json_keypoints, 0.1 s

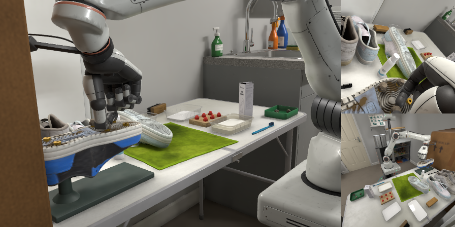R 447 402 857, 1 -4 -100, 56 -83 4, 1, tips 25 49 154, 26 81 157, 9 62 94, -14 58 84, -30 58 76. Base. Camera -164 844 1072, 66 -71 -24, -73 -68 -3
{"arm": {"points": [445.6, 406.6, 977.1, 441.1, 410.7, 856.8, 453.0, 393.0, 857.6], "thumb": [24.8, 49.0, 154.4], "index": [25.9, 81.1, 156.9], "middle": [9.0, 62.2, 94.2], "ring": [-13.6, 58.2, 83.5], "little": [-30.4, 57.9, 75.6]}, "base": [0.0, 0.0, 0.000]}

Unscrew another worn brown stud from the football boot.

{"arm": {"points": [444.8, 403.6, 977.4, 439.6, 406.2, 857.1, 456.4, 395.3, 857.8], "thumb": [24.8, 57.0, 151.4], "index": [26.9, 73.1, 152.9], "middle": [9.0, 63.2, 90.2], "ring": [-14.6, 58.9, 80.8], "little": [-30.4, 58.9, 72.6]}, "base": [0.0, 0.1, 0.000]}
